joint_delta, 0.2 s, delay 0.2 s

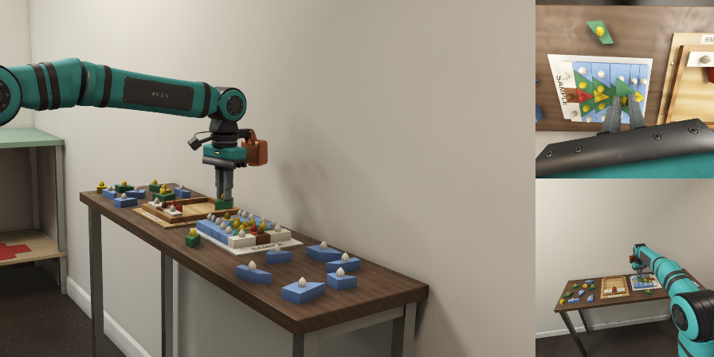R joints -17 13 85 0 82 -10, 757 209 102, 0 -1 -100, -46 89 -1, 14. Camera 312 -1240 437, 35 92 -19, 93 -36 3

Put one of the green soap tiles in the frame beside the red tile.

R395501505501495333493
